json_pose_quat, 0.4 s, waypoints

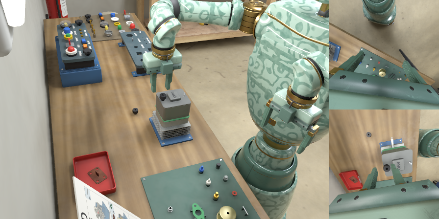R 492 -223 197, -1 -1 -100, -97 25 1, 38. L 340 138 198, 0 -1 -100, 0 100 -1, 110. Base. Camera 958 368 740, -49 -59 -65, -80 59 6
{"right": {"position": [0.492, -0.223, 0.197], "rotation": [0.009, 0.614, -0.789, 0.003], "gripper": 0.038}, "left": {"position": [0.340, 0.138, 0.198], "rotation": [0.000, 0.000, 1.000, -0.004], "gripper": 0.110}, "base": [0.000, 0.000, 0.000]}

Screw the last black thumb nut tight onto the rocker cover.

{"right": {"position": [0.503, -0.311, 0.186], "rotation": [0.007, 0.883, -0.469, 0.001]}, "left": {"position": [0.339, 0.138, 0.198], "rotation": [-0.001, 0.000, 1.000, 0.000]}, "base": [0.000, 0.000, -0.001]}
